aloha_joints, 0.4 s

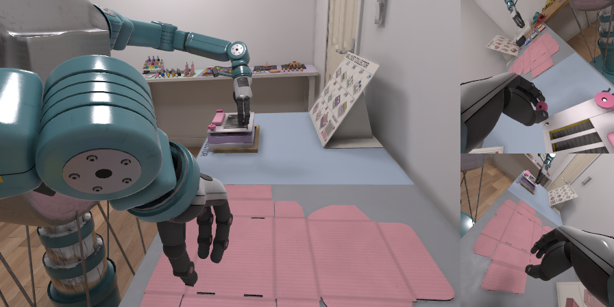R joints 77 79 -76 105 114 -59 -54, 432 -334 166, 0 0 -100, 34 94 0, 26, tips 15 26 124, 24 67 126, 6 67 125. L joints 64 79 -71 95 119 -60 -73, 422 376 114, 0 -1 -100, -26 97 -1, 17, tips 14 -29 125, 25 -61 126, 7 -61 125. Torso joints 299. Base. Camera 514 -613 418, -13 91 -39, 99 11 -6
[1.115, 1.377, -1.245, 1.661, 2.085, -1.055, -1.274, 0.18, 0.014, -0.029, 0.125, 0.025, -0.061, 0.126, 0.007, -0.061, 0.125, 1.335, 1.381, -1.335, 1.832, 1.984, -1.034, -0.940, 0.27, 0.015, 0.026, 0.124, 0.024, 0.067, 0.126, 0.006, 0.067, 0.125, 0.299, 0.000, 0.000, 0.000]

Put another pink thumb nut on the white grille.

[1.182, 1.354, -1.318, 1.538, 2.131, -1.082, -1.360, 0.03, 0.016, -0.041, 0.122, 0.023, -0.053, 0.124, 0.006, -0.056, 0.124, 1.336, 1.381, -1.334, 1.831, 1.984, -1.035, -0.940, 0.27, 0.015, 0.026, 0.124, 0.024, 0.068, 0.126, 0.006, 0.067, 0.125, 0.298, 0.000, 0.000, 0.000]
